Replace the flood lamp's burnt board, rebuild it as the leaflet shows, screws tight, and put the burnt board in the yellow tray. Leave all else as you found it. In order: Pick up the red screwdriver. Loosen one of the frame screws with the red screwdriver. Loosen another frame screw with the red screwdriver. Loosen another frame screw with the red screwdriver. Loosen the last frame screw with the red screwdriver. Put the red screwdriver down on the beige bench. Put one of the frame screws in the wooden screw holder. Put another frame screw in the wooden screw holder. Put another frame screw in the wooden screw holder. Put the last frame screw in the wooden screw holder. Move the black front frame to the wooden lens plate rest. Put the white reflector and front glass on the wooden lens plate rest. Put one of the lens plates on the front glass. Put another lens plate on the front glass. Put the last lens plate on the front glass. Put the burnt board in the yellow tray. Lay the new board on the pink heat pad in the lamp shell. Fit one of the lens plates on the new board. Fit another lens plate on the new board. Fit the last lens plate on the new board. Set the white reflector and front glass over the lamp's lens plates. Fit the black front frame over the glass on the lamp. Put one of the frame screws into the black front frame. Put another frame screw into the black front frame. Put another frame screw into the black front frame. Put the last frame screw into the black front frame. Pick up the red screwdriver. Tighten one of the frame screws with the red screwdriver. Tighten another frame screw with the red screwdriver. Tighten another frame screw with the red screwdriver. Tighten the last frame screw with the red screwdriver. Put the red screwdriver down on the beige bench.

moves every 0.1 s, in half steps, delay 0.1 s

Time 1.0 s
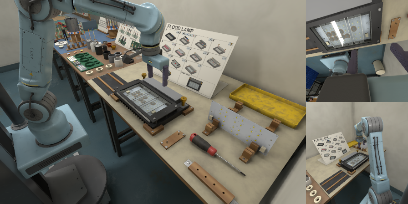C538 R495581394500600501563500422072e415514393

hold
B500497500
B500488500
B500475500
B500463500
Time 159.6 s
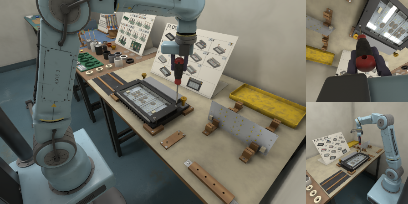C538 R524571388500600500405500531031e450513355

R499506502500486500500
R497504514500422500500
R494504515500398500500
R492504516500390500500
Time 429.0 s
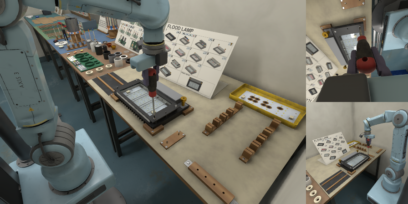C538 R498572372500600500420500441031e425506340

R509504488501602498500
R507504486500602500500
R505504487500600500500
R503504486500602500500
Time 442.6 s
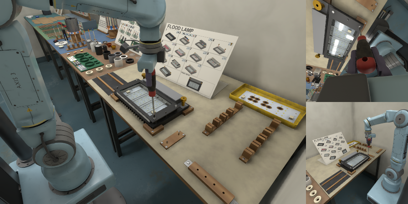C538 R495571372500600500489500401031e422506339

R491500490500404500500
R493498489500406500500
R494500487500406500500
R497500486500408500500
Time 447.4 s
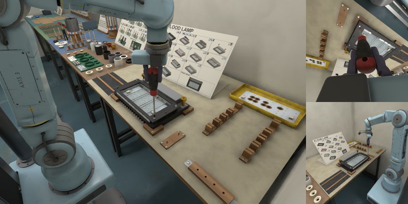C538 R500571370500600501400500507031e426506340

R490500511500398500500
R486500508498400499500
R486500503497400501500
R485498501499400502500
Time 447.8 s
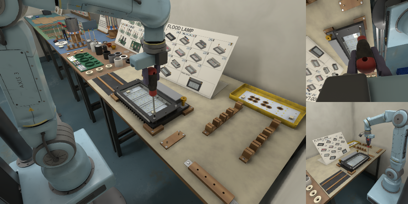C538 R498571372500600500424501435031e425506340

R485500499500402500500
R486500497500402500500
R488500493500402500500
R489498490500402500500
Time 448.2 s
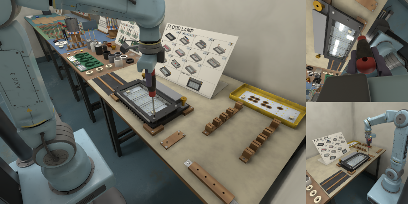C538 R495571372500600500489500401031e422506339

R489498490500404500500
R493500489500406500500
R494500487500406500500
R497500486500406500500
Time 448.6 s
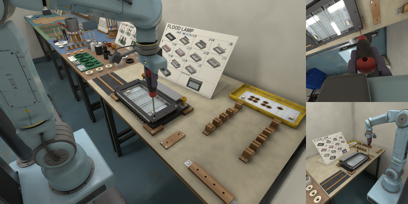C538 R493571370500600500558500418031e420506337

R499500487500408500500
R503498486500408500500
R505498487500408500500
R507500488500408500500
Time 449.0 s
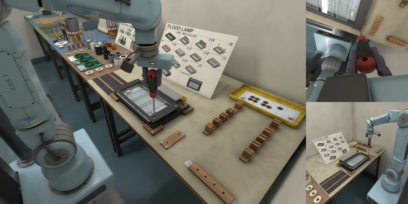C538 R493571367499600500597501477031e419506336

R509506488500406500500
R510512491501404498500
R505510498501462498500
R497504503500540500500
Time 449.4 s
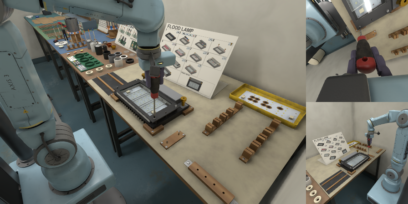C538 R494572364500600500589500546031e420506336

R493504508500582500500
R491504512501594498500
R493504512501596498500
R495504513500596500500
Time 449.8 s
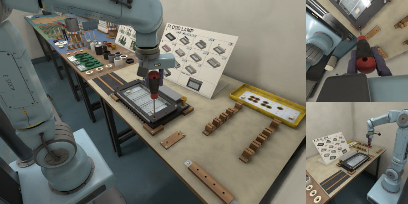C538 R493572365500600500600500502031e419506336

R499504515500596500500
R501504515500596500500
R503504514500596500500
R506504513501596498500
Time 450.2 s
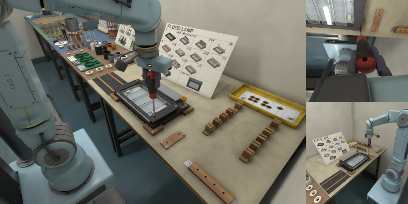C538 R492572369500600500577500436031e420506337

R509504512500596500500
R511504510500598500500
R512504509501598498500
R512504507501600498500
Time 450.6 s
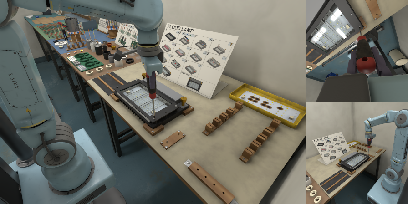C538 R494572371500600500516500401031e422506338

R515504506500600500500
R516504502500602500500
R516504497501604498500
R515504495501604498500
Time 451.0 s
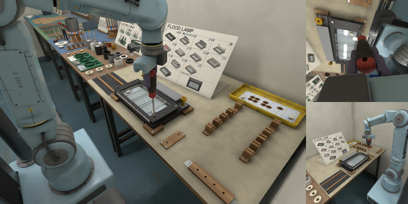C538 R497572372500600500444500417031e424506340

R515504493500602500500
R512504490500604500500
R509504488501604498500
R507504488499604497500
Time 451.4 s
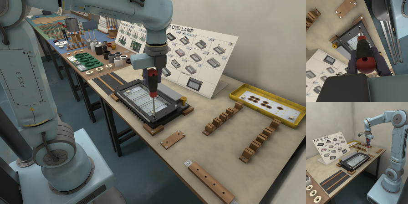C538 R500572371500600500402500479031e426506340

R506504485500604500500
R504504484500604500500
R499504485500602500500
R497504486500604500500
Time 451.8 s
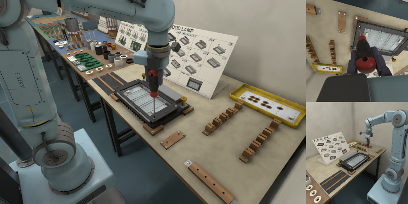C538 R501572368500600500415500553031e427506340

R496504488500584500500
R498504495498542499500
hold
hold
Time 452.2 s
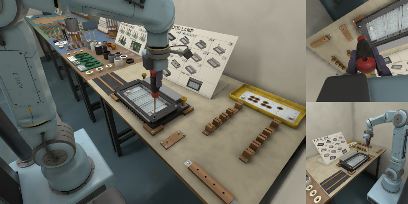C538 R500572366499600500457500590031e426506339

hold
R502498505500462500500
R505492510500420500500
R503490514500404500500
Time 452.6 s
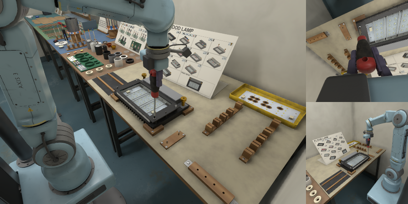C538 R501572366500600500440500580031e426506340

R501494515500402500500
R499498515500400500500
R495500513500400500500
R493500514500398500500
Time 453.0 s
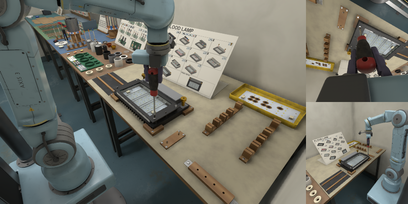C538 R501571369500600500402500517031e426506340

R491500514500398500500
R488500510499400502500
R487500506499400502500
R486500503500400500500
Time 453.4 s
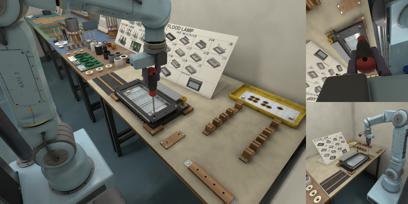C538 R498571372500600500418500443031e425506340

R485498501500400500500
R485498499500402500500
R486500497500402500500
R488500493500402500500
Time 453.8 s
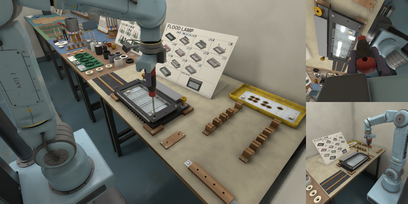C538 R495571372500600500479500402031e423506339

R488500491498402499500
R491500490498404499500
R493498489500406500500
R494498487500408500500
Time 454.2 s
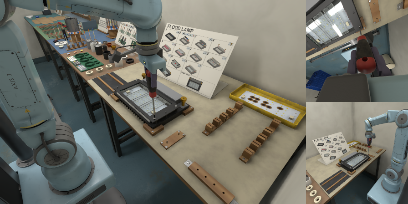C538 R493571370500600500551500414031e421506337

R497500486500408500500
R499500485500408500500
R503500486500406500500
R504498489500406500500
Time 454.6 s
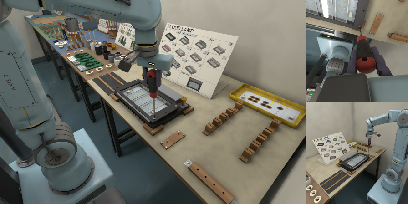C538 R493571367500600500595500467031e419506336

R507500488500408500500
R509506488500404500500
R510512491500406500500
R505510498500460500500
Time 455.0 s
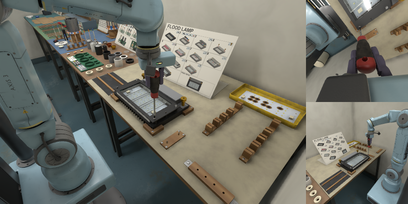C538 R494572364500600500592500538031e420506336

R495504502500540500500
R491504507500584500500
R491504512500594500500
R493504512500594500500
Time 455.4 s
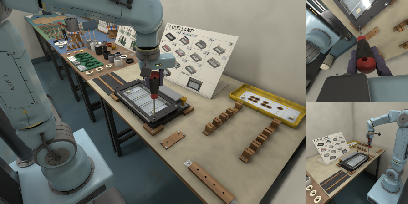C538 R493572365500600500600500510031e420506336

R495504513500594500500
R497504514500596500500
R501504515500596500500
R503504514500596500500
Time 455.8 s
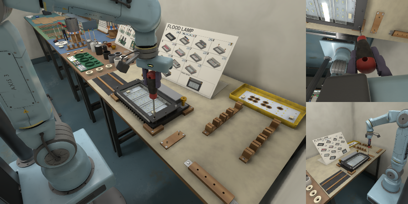C538 R492572368500600500582500443031e419506336

R505504515500596500500
R508504514500598500500
R511504510500596500500
R512504509501600498500
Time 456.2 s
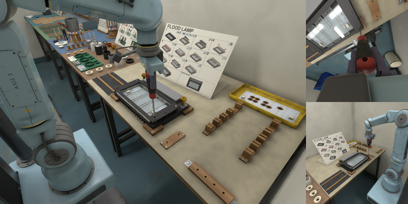C538 R494572371500600499525500403031e421506338

R513504505501600498500
R516502504501598498500
R516504502500602500500
R515504499501604498500
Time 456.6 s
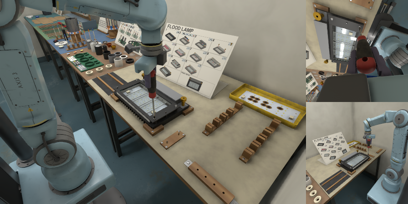C538 R496572372499600500453499412031e424506339

R515504495501604498500
R514504492501604498500
R512504490501602498500
R511504487501604498500
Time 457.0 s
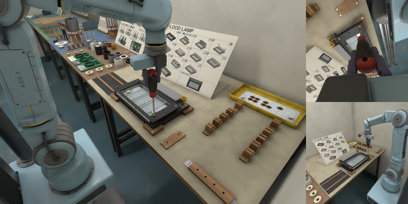C538 R499572371500600500404500470031e426506340

R509504486500602500500
R506504485500602500500
R502504484498604499500
R499504485498604499500
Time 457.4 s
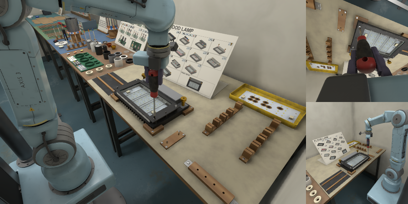C538 R501573368499600501411499545031e427506340

R495504485498604499500
R494504487498584499500
R496504494498544499500
hold
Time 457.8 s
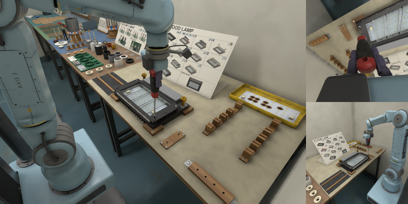C538 R500573366500600501456499590031e425506339

hold
R502498505500460500500
R505492510500418500500
R503490514500404500500
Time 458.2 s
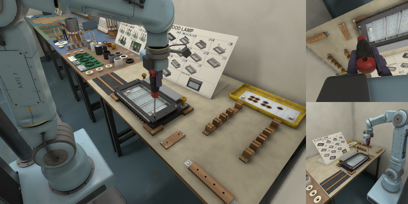C538 R501572366500600500440500580031e425506339

R501494515500402500500
R499498515500402500500
R497500514500400500500
R493500514500398500500
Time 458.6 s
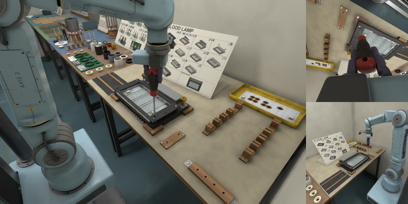C538 R501571369500600500401500516031e426506340

R490500511499400502500
R488498509499400502500
R488500509500400500500
R485500505500398500500
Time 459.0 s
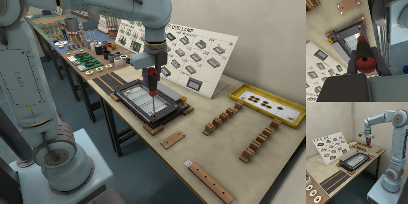C538 R499571372500600500418500443031e426506340

R485500501500400500500
R485498499500402500500
R486500497500404500500
R488500493500404500500
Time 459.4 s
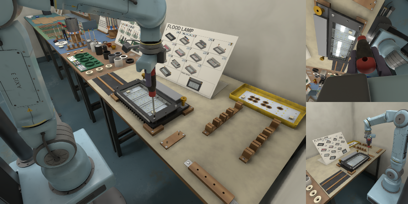C538 R495571372500600500480500402031e423506339

R488498491500404500500
R491498490500404500500
R493500489500406500500
R494500487500406500500
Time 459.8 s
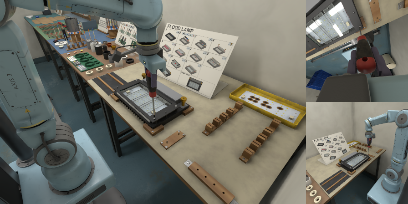C538 R493571370499600500551501414031e421506337

R497500486500408500500
R499500485500408500500
R503500486501406498500
R505498487501406498500
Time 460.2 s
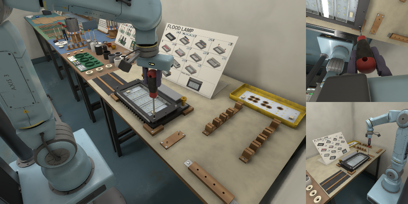C538 R493571367499600500595501468031e419506336

R507500488500406500500
R509506488500406500500
R510512491500408500500
R503510497500460500500
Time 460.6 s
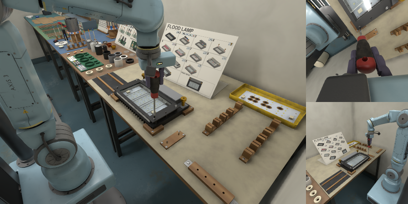C538 R494572364500600500593500538031e420506336

R495504502500538500500
R491504507500584500500
R491504512500596500500
R493502514500596500500
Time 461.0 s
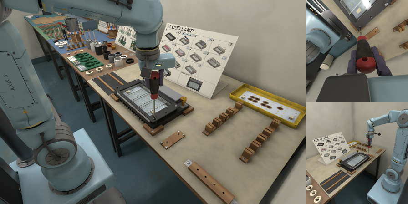C538 R493573365500600500600500510031e420506336

R497504514500594500500
R499504515500594500500
R501504515500596500500
R503504514500594500500
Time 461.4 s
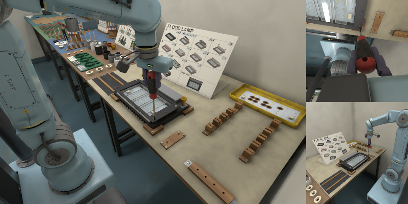C538 R492573368500600500582500442031e420506336

R506502513500594500500
R509502512500598500500
R509502510501598498500
R512504509501596498500
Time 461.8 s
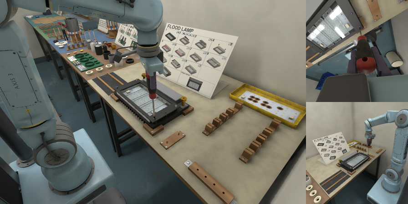C538 R494573371500600500523500403031e421506338

R514504507500598500500
R516504504500600500500
R515504501501598498500
R514504497501598498500
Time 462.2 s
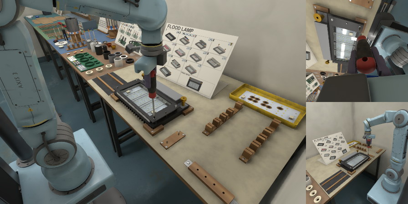C538 R496573372500600500451500413031e424506340

R515504495500600500500
R515504493500602500500
R512504490500602500500
R509504488501602498500
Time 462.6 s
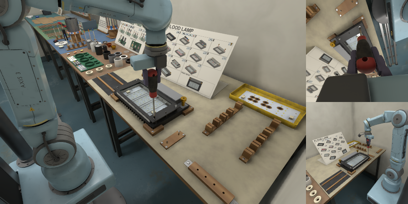C538 R500573371499600500404499471031e426506341

R507504488501602498500
R506504485500602500500
R504504489500576500500
R502504494500536500500
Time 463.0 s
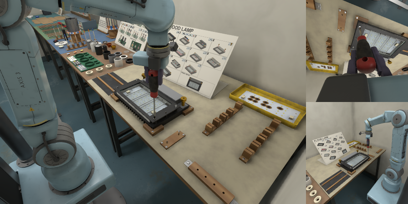C538 R501573368500600500410500543031e427506340

hold
hold
R498504499499508497500
R498504495498538499500
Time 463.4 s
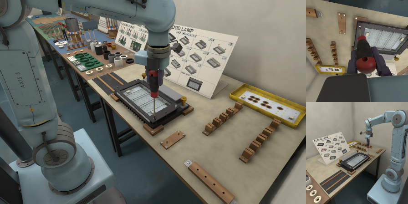C538 R501573368499600500414499550031e427506340

R498504489500568500500
R498504489500582500500
R495504490500580500500
R496504492500552500500
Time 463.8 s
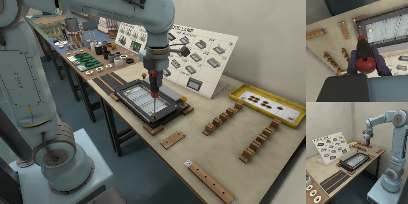C538 R501573366500600500446500584031e426506340

hold
hold
hold
R500504500497500501500
R499502502497496501500
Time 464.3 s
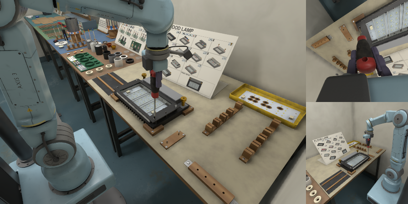C538 R500573365500600501458499591031e425506339

R500494500500494500500
R499486502500490500500
R498474506500480500500
R496472516500466500500
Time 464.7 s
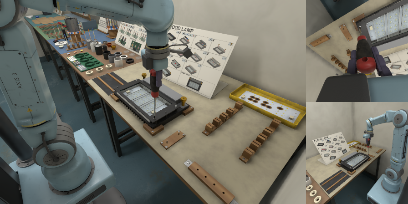C538 R500571366500600500454500589031e425506339

R490478526499442502500
R489484536499418502500
R486488544500400500500
R485490548500392500500
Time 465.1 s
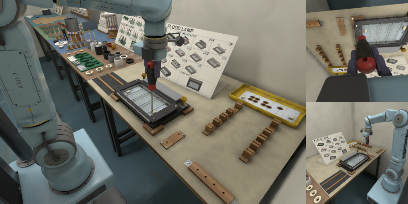C538 R499566371500600500421500561031e425506340

R484492549500388500500
R485494548500390500500
R485494548500390500500
R485494548499390502500
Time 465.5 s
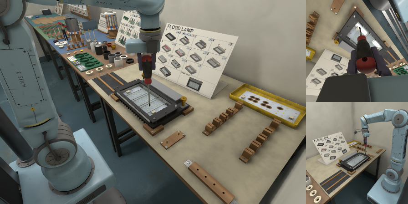C538 R495565381500600500402500482031e425506341

R485496548499390502500
R485496548500390500500
R485496548500388500500
R483498547500388500500
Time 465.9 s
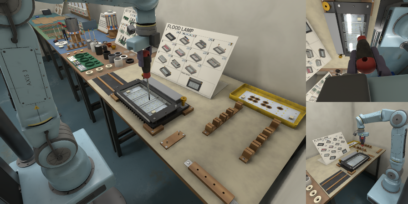C538 R492563392500600500448500415031e427506344

R482498549500390500500
R485498548500392500500
R485498548500388500500
R485498548500388500500
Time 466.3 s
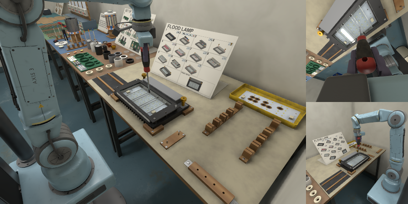C538 R488563402500600500530500405031e429507347

R483500547500390500500
R484500549500388500500
R485500548502390501500e522506515
R485502548502390501500
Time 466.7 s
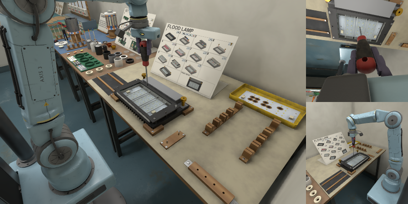C538 R484563413500600500592500460031e432508351

R485502546500388500500
R482502549500388500500
R485504548500390500500
R485504546500390500500
